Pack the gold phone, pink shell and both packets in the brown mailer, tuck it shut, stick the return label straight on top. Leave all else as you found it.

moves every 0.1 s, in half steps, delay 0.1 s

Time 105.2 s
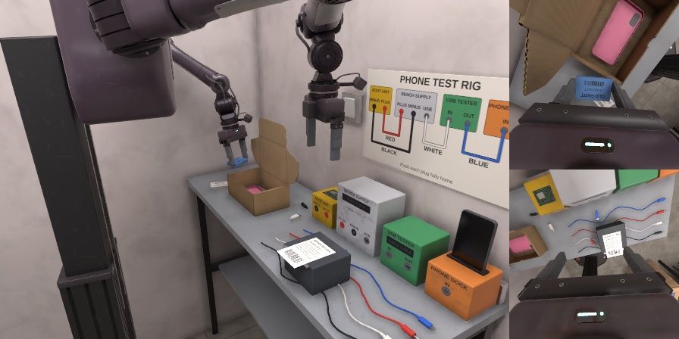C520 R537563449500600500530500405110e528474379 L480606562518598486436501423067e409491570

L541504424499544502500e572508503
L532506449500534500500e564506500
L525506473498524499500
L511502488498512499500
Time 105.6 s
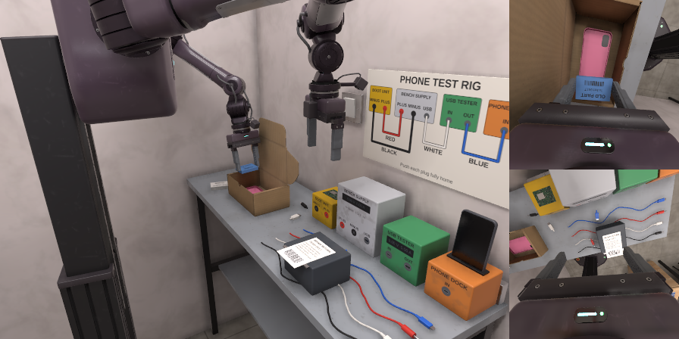C520 R537563449500600500530500405110e528474379 L489607546511598481414500449067e422493571

L502498497
hold
hold
L500518497
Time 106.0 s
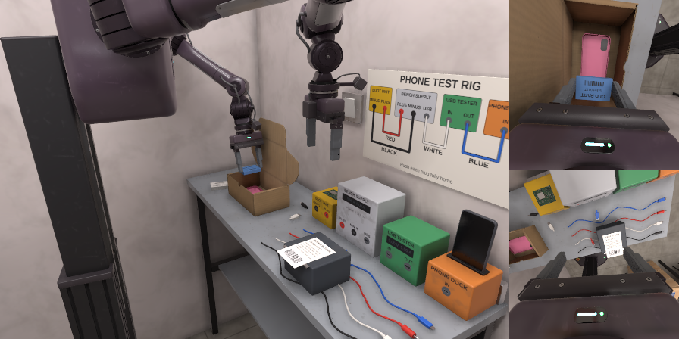C520 R537563449500600500530500405110e528474379 L490608545511597480411500453067e425493571

L500540497
L500556500
L501560498503500500500
L500552497
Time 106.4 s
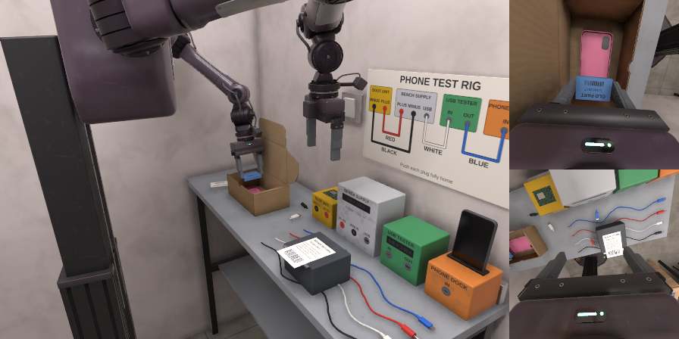C520 R537563449500600500530500405110e528474379 L491616545510597480411500453067e429496570

L498540499
L496530499
L497522498500500500511
hold
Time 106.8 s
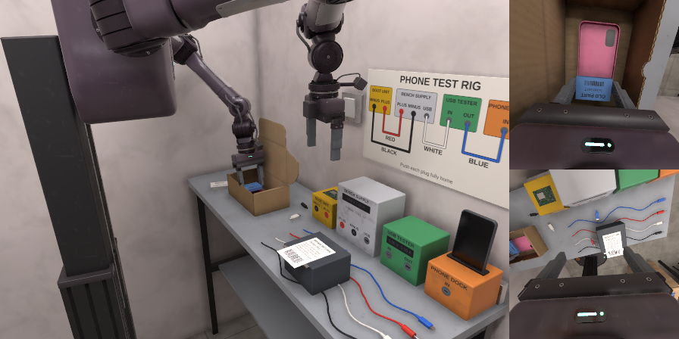C520 R537563449500600500530500405110e528474379 L491626545510598481411500453067e434501568

L495506496
hold
hold
hold
